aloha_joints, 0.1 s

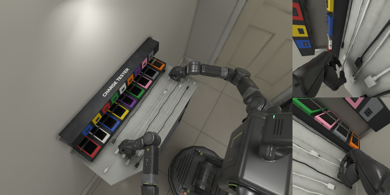R joints 30 59 -22 108 43 -76 38, 496 -385 34, 0 0 -100, 98 -18 0, 0, tips 17 39 106, 19 54 108, 6 44 65, -10 41 58, -22 41 53. L joints 70 31 -80 99 15 -102 39, 549 217 37, 7 71 -70, -99 10 0, 4, tips 18 -33 106, 18 -60 108, 6 -44 64, -10 -41 57, -21 -41 52. Torso joints 275. Base. Camera 347 313 1049, 22 -42 -88, -89 -45 -1
[1.215, 0.533, -1.402, 1.731, 0.258, -1.781, 0.673, 0.04, 0.018, -0.033, 0.106, 0.018, -0.060, 0.108, 0.006, -0.044, 0.064, -0.010, -0.041, 0.057, -0.021, -0.041, 0.052, 0.529, 1.033, -0.386, 1.887, 0.757, -1.333, 0.661, 0.00, 0.017, 0.039, 0.106, 0.019, 0.054, 0.108, 0.006, 0.044, 0.065, -0.010, 0.041, 0.058, -0.022, 0.041, 0.053, 0.275, 0.000, 0.000, 0.000]

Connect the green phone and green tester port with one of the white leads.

[1.215, 0.533, -1.402, 1.732, 0.258, -1.781, 0.674, 0.00, 0.018, -0.037, 0.104, 0.019, -0.055, 0.105, 0.006, -0.045, 0.063, -0.010, -0.042, 0.056, -0.021, -0.041, 0.051, 0.528, 1.033, -0.386, 1.888, 0.757, -1.333, 0.661, 0.00, 0.017, 0.042, 0.105, 0.019, 0.049, 0.106, 0.006, 0.045, 0.063, -0.010, 0.042, 0.056, -0.022, 0.042, 0.051, 0.275, 0.000, 0.000, 0.000]
